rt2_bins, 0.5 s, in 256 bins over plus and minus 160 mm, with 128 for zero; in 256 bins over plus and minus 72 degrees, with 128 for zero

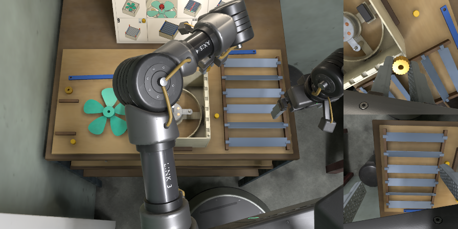R 355 -126 257, 0 0 -100, 0 100 0, 110. L 560 42 177, 1 0 -100, 53 -85 0, 24. Base. Camera 168 260 1045, 30 -9 -95, -25 -97 1

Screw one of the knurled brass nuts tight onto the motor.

0 128 128 128 128 128 128 0 72 173 91 128 128 172 255 128 128 128
